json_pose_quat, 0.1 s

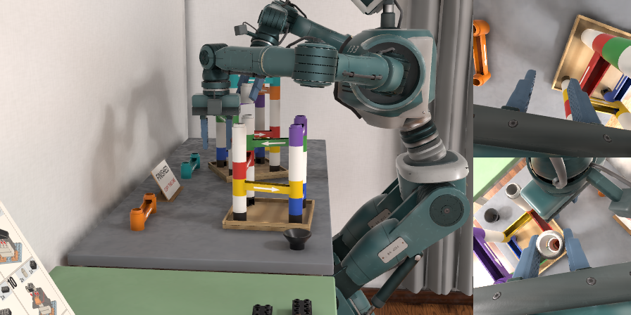R 385 236 293, 27 47 -84, 87 -50 0, 31. L 451 292 180, 0 0 -100, -100 -3 0, 45. Base. Camera 217 1796 486, 12 -97 -22, -99 -12 -1
{"right": {"position": [0.385, 0.236, 0.293], "rotation": [0.144, -0.830, -0.479, -0.246], "gripper": 0.031}, "left": {"position": [0.451, 0.292, 0.180], "rotation": [0.002, 0.716, -0.698, 0.001], "gripper": 0.045}, "base": [0.000, 0.000, 0.000]}

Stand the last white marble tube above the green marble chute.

{"right": {"position": [0.384, 0.236, 0.287], "gripper": 0.001}, "left": {"position": [0.451, 0.292, 0.179]}}
